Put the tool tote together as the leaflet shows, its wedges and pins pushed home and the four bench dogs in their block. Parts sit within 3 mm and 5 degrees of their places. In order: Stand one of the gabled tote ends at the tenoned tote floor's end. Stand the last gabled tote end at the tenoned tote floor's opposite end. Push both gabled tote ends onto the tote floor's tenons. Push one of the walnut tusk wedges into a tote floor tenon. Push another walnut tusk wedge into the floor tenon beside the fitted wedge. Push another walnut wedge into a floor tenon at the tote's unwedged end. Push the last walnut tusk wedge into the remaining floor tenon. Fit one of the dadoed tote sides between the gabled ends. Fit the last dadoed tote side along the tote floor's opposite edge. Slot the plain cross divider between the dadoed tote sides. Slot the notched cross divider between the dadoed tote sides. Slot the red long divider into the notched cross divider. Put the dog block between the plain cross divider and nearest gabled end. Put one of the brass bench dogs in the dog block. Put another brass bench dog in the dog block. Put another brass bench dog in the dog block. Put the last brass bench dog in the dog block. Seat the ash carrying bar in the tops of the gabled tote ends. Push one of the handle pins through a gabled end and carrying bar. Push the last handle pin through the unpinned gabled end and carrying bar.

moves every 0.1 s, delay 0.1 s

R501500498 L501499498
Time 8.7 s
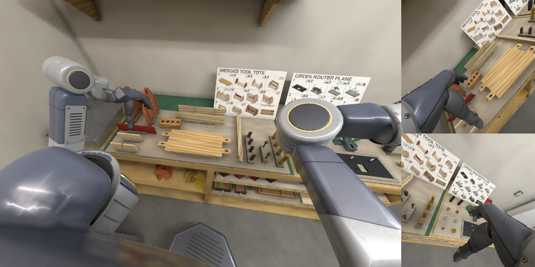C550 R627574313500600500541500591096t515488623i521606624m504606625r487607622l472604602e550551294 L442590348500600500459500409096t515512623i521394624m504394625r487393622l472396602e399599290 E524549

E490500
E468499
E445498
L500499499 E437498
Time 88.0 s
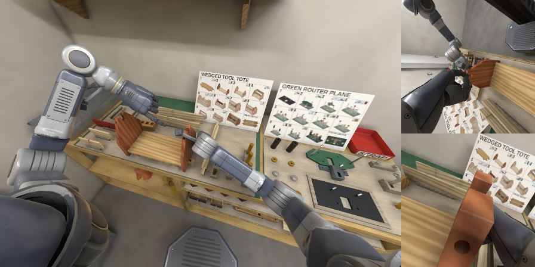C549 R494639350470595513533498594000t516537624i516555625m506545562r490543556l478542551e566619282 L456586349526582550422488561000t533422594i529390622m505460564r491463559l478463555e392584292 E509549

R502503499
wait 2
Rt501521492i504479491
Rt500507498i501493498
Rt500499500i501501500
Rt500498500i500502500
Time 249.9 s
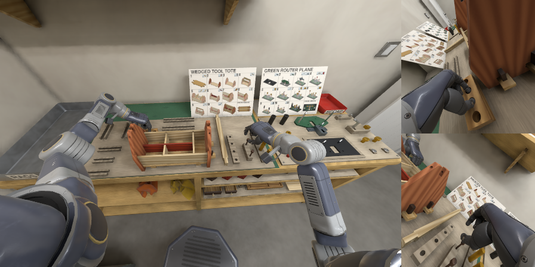C549 R553618346484590541461456581011t515529624i515566625m507543574r490540566l479539559e591627243 L422644376506600494401505483006t516468624i516437625m506456575r490459566l478461560e404585304 E509549

Lt499496501i500503501
Li500504500
L501499498t500494500i500507500
Lt500498499i500504499
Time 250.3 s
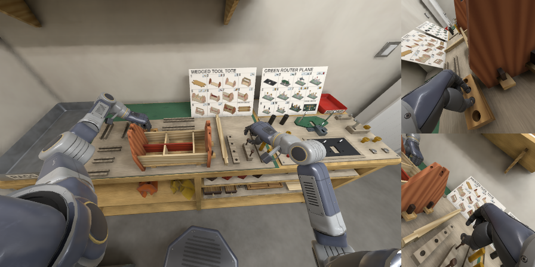C549 R553618346484590541461456581011t515529624i515566625m507543574r490540566l479539559e591627243 L422644376506600494401505483002t515465625i516440626m506456575r490459566l478461560e404585304 E509549

Lt501492497i501508497m500500499r500500499l501500499
Lt502485494i503513494m500500497r500500497l501500497
Lt502480493i503517493
Lm500500497r500500497l501500497
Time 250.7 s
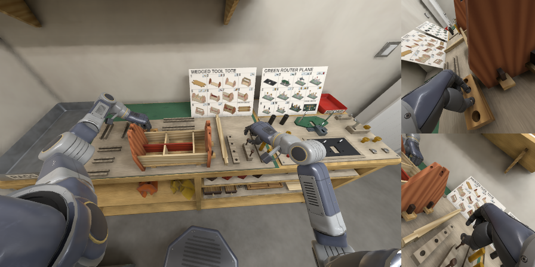C549 R553618346484590541461456581011t515529624i515566625m507543574r490540566l479539559e591627243 L422644376506600494401505483000t515464624i516442625m506456573r490459564l479461558e404585304 E509549

Lt502482494m500500497r500500497l501500497
Lm500500497
Lm500500497r500500497l500500498
Lm500500497r500499497l500500498
hold
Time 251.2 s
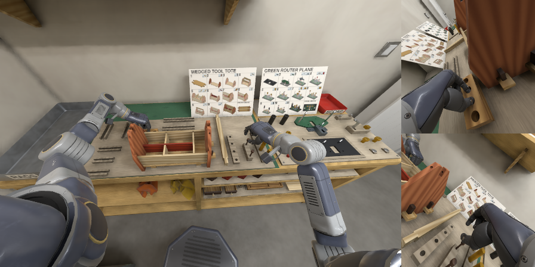C549 R553618346484590541461456581011t515529624i515566625m507543574r490540566l479539559e591627243 L422644376506600494401505483000t514463624i516442625m507456569r490460561l479461555e404585304 E509549

Lm500500497r500499497l500499498
L501498499
Lm500500497r500499498
hold
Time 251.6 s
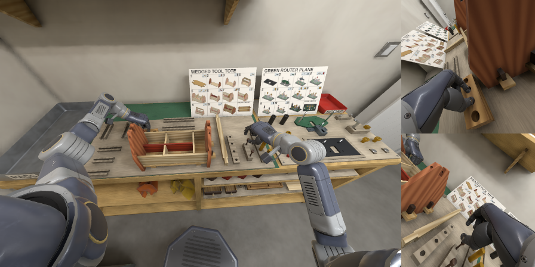C549 R553618346484590541461456581011t515529624i515566625m507543574r490540566l479539559e591627243 L422644376506600494402505483000t514463624i516442625m507456566r490459557l479460552e404585304 E509549

Lm500499498r499499499l500499499
hold
hold
L501485498
L501471498
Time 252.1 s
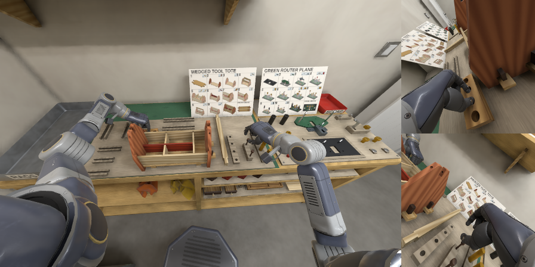C549 R553618346484590541461456581011t515529624i515566625m507543574r490540566l479539559e591627243 L422644376506600494401505483000t514463624i516442625m507455563r490458556l478459551e404585304 E509549

L500458499e492482500
L501450498e491477500
L503447498500499500500e492477500
L506451498500497500500e493480498
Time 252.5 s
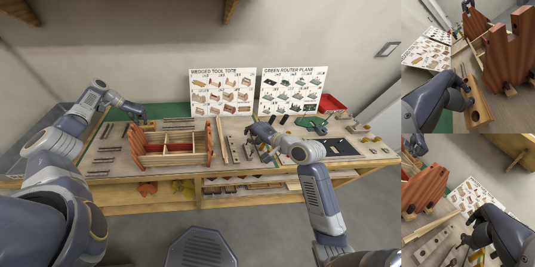C549 R553618346484590541461456581011t515529624i515566625m507543574r490540566l479539559e591627243 L422625376506600494402505483000t514463624i516442625m507455563r490458556l478459551e400578302 E509549

L514464500500492499500
L523480500500487499500
L529491500500483500500
L531495500500482500500
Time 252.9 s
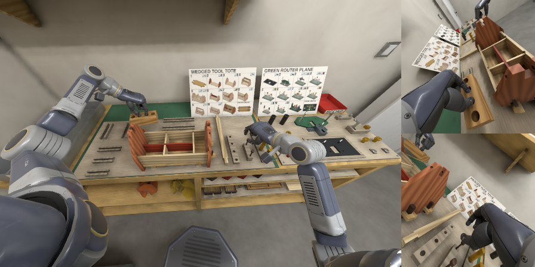C549 R553618346484590541461456581011t515529624i515566625m507543574r490540566l479539559e591627243 L430612376507600495405505469000t514463624i516442625m507455563r490458556l478459551e396574300 E509549

L532496500500481499500e493504491
L532497500500481499500e494501492
L532497500501481500500
L533497500501481500500
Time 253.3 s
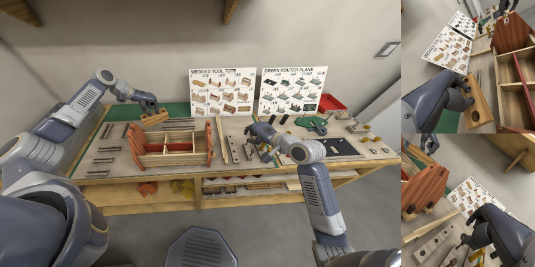C549 R553618346484590541461456581011t515529624i515566625m507543574r490540566l479539559e591627243 L443611377508600497418505444000t514463624i516442625m507455563r490458556l478459551e392576295 E509549

L532496500500481499500
L532496500500481499500e501490504
L532497498500481500500e502486506
L532498496500481500500e505487509
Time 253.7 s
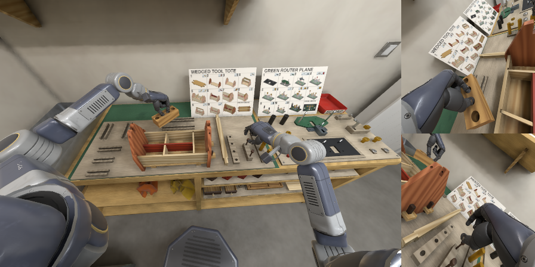C549 R553618346484590541461456581011t515529624i515566625m507543574r490540566l479539559e591627243 L457610378509600500437505422000t514463624i516442625m507455563r490458556l478459551e392574295 E509549

L532499494500481500500t504483494r500499500l500499500e508486512
L532499492500481500500e509486513
L532499491500481499500e515487517
L531499491500481499500e517490518
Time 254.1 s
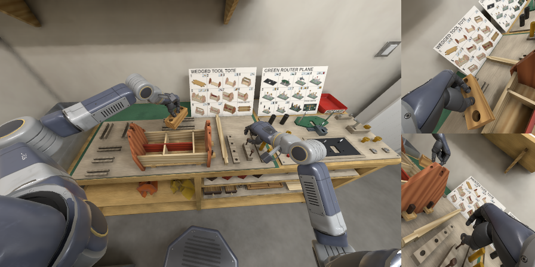C549 R553617346484590541461456581011t515529624i515566625m507543574r490540566l479539559e591626244 L471610376508600502461505408000t515463624i516442625m507455563r490457556l478458551e395567300 E509549

L531500490500481500500e522493521
L531501489500481500500e527494523
L532499489500481500500e531493524
L531500485500482500500e535495523
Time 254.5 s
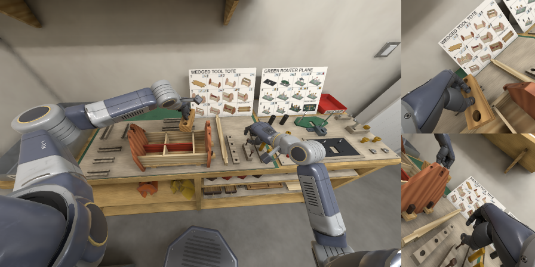C549 R553618346484590541461456581011t515529624i515566625m507543574r490540566l479539559e591627243 L485611372508600505489505401000t516463624i516442625m507455563r490457556l478458551e404564309 E509549

L526502473500486500500e526497516
L520502461500491500500
L514502454
L509503455e508501504
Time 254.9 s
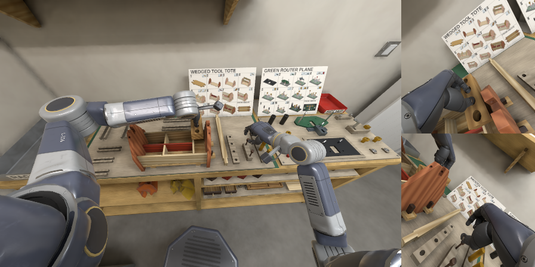C549 R553618346484590541461456581011t515529624i515566625m507543574r490540566l479539559e591627243 L495612359507600506507506400000t516463625i516442625m507455563r490457556l478458551e415562316 E509549

L505507468500500500500
L503510483
L501506493t502483494
hold
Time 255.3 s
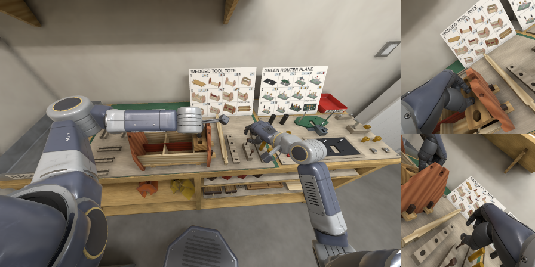C549 R553617346484590541461456581011t515529624i515566625m507543574r490540566l479539559e591626244 L498615348507600506507506400000t516463625i516442625m507455563r490457556l478458551e417563317 E509549

hold
L500499498
L500500499
L502502499499501500500
L503504500498502500500
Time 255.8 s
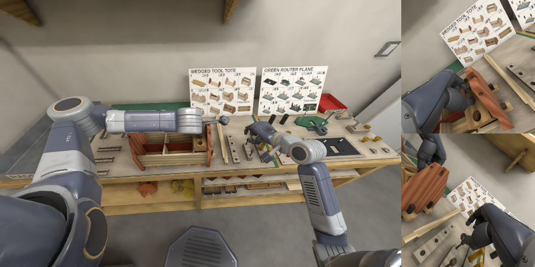C549 R553617346484590541461456581011t515529624i515566625m507543574r490540566l479539559e591626244 L498615348507600506507506400000t515463624i516442625m507455563r490457556l478458551e417564317 E509549

L503507500498502500500
L501510499
L500511498
L500510498
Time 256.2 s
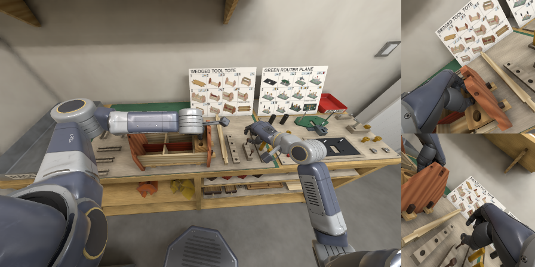C549 R553617346484590541461456581011t515529624i515566625m507543574r490540566l479539559e591626244 L499618348507600503505503400000t515463624i516442625m507455563r490457556l478458551e418566317 E509549

L500505499
hold
L500499499
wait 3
L499500499t501483494
hold
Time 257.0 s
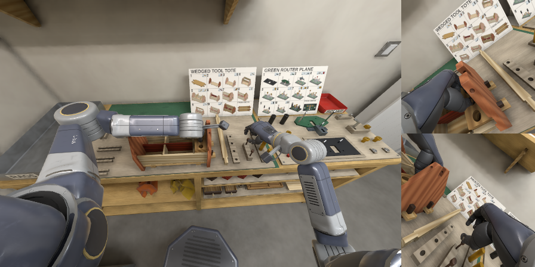C549 R553617346484590541461456581011t515529624i515566625m507543574r490540566l479539559e591626244 L499621348507600503505503400000t515463624i516442625m507455563r490457556l478458551e418568317 E509549

hold
hold
L499507499e501500500
L499514499
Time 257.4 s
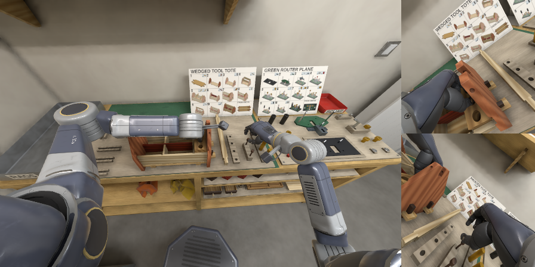C549 R553617346484590541461456581011t515529624i515566625m507543574r490540566l479539559e591626244 L499622348507600504505503400000t515463624i516442625m507455563r490457556l478458551e418568317 E509549

L499517499
L500518499
L500517500500499499500
L499516499
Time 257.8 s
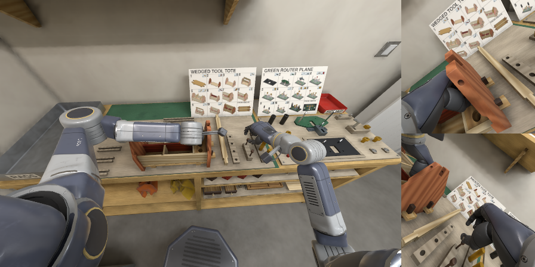C549 R553618346484590541461456581011t515529624i515566625m507543574r490540566l479539559e591627243 L499631348507600503505503400000t515463624i516442625m507455563r490457556l478458551e418571317 E509549

L499511499e500505499
L499506499e501501500
L500502499e500501500
Le500501500
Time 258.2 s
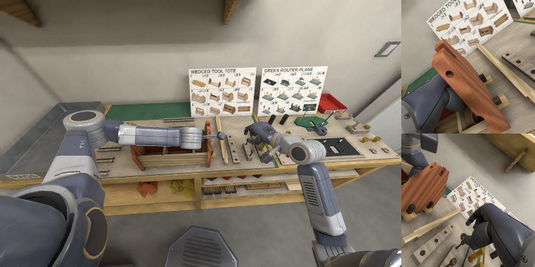C549 R553618346484590541461456581011t515529624i515566625m507543574r490540566l479539559e591627243 L499635348508600504505503400000t515463624i516442625m507455563r490457556l478458551e418574316 E509549

hold
hold
L500501499t501491497i502509497
Lt500499500i500500501
Lt500501500i500498500
Lt500503500i499497500
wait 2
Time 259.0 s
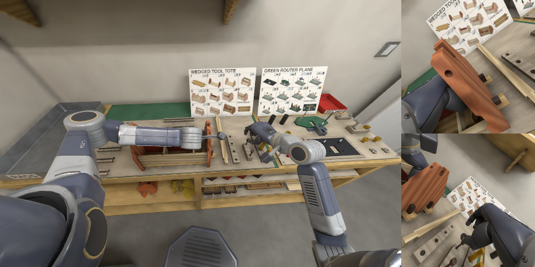C549 R553618346484590541461456581011t515529624i515566625m507543574r490540566l479539559e591627243 L499635348508600503505503400003t515465625i516439626m507455563r490457556l478458551e418575316 E509549

Li500501500
Lt500502500
R501500501499502498500t500495500i500504500 L500493499
R504501506498504495500 L500481499
R507502511497507492500i500504500 L498468499t500502500m500500502r500501502l500501501e496483501
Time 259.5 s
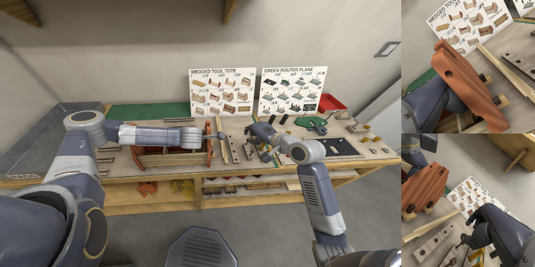C549 R554618347485590540461457582012t515528624i515566625m507543574r490540566l479539559e591626244 L499634348508600503505503400005t515467624i515439626m507455563r490457556l478458551e418574316 E509549

R509503516497510490500 L494457498t500501500i500499500m500501505r500502503l501502503e494475500
R510503518496511489500 L488451498m500501504r501503505l501502506e487474496
R510503518496511488500 L482451498m500501506r500501506l501501504e482475492
R510503518496512487500 L478452498m499499504
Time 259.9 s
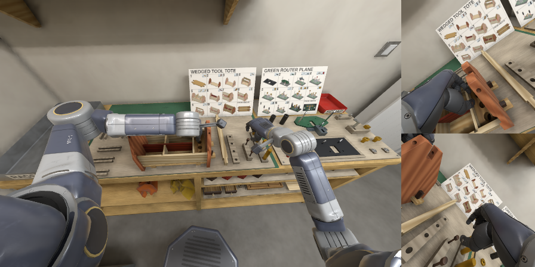C549 R558620353503593536467467588018t515524624i515570625m507544575r490540566l479539559e594622253 L496617348508600504505503400006t514468624i515439626m507456567r490459559l478460554e414565316 E509549

R511504518496512487500 L477452498m499499504r500500504l500500502
R511503519496511487500 L474454497501502500500m500500502r500500502e477480482
R511503519496511487500 L469458496502505501500m500500502r500500502e470482475
R511503519496512487500 L463466494503508502500m500500502l500500501e463491467
